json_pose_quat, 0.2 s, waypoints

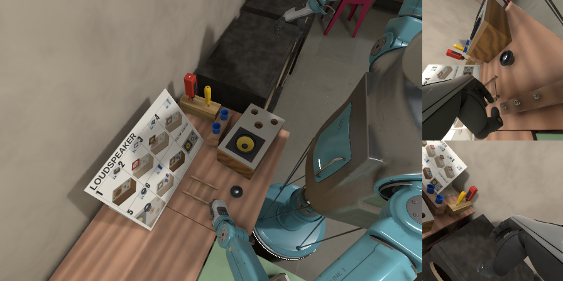R 332 -460 1137, 0 0 -100, 100 0 0, 57, tips 15 11 124, 21 82 125, 4 83 125. L 426 255 845, 32 11 -94, -35 94 0, 4, tips 18 -33 107, 18 -61 108, 7 -43 74. Base. Camera 378 436 1734, 15 -48 -87, -95 -30 0
{"right": {"position": [0.332, -0.460, 1.137], "rotation": [0.000, 0.707, 0.707, 0.000], "gripper": 0.057, "thumb": [0.015, 0.011, 0.124], "index": [0.021, 0.082, 0.125], "middle": [0.004, 0.083, 0.125]}, "left": {"position": [0.426, 0.255, 0.845], "rotation": [0.169, -0.173, 0.970, 0.029], "gripper": 0.004, "thumb": [0.018, -0.033, 0.107], "index": [0.018, -0.061, 0.108], "middle": [0.007, -0.043, 0.074]}, "base": [0.000, 0.000, 0.000]}

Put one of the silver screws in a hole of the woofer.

{"right": {"index": [0.021, 0.083, 0.125]}, "left": {"position": [0.426, 0.255, 0.840], "rotation": [0.171, -0.175, 0.969, 0.031], "thumb": [0.018, -0.032, 0.107], "index": [0.018, -0.060, 0.108], "middle": [0.007, -0.043, 0.075]}}
